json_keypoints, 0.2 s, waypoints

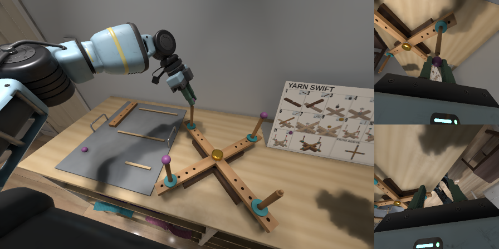R 392 -394 230, -16 18 -97, -73 -68 0, 56. L 623 102 221, -1 -50 -87, 100 -2 0, 23. Base. Head 14 43. Camera 197 19 490, 71 17 -68, 24 -97 0
{"right": {"points": [411.8, -414.9, 346.9, 420.3, -368.0, 230.4, 364.6, -419.4, 230.3]}, "left": {"points": [624.3, 162.4, 324.7, 644.8, 101.9, 220.9, 602.0, 102.8, 220.8]}, "base": [0.0, 0.0, 0.000], "head": [0.240, 0.748]}

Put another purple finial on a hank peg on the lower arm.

{"right": {"points": [411.8, -414.6, 347.2, 420.4, -367.7, 230.8, 364.7, -419.2, 230.6]}, "left": {"points": [624.0, 161.9, 316.2, 633.2, 101.5, 212.5, 613.0, 101.9, 212.4]}, "base": [0.0, -0.1, 0.000], "head": [0.237, 0.746]}
